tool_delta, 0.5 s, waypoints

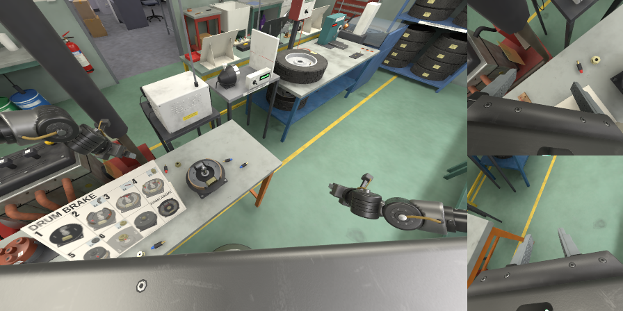R 468 650 291, 24 77 60, 93 0 -37, 50. L -499 541 411, -20 88 44, 94 30 -17, 110. Base. Camera 786, 0 81 59, 100 0 0

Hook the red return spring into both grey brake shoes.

R500500500 L365401534483486541500
